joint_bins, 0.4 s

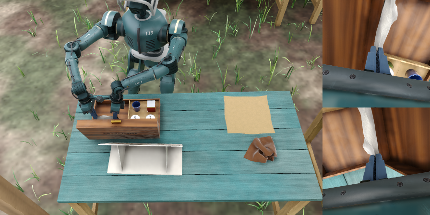R joints 96 25 -95 60 103 -75 -71, 625 -131 180, 14 26 -96, 95 24 21, 2. L joints 101 6 -104 62 98 -70 -21, 600 -18 180, 25 -14 -96, -95 -24 -21, 4. Torso joints 370. Base. Camera 1410 528 1558, -55 -18 -82, -25 97 -4

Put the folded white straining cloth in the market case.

125 132 127 135 126 133 131 0 126 129 125 134 126 133 133 13 128 128 128 128
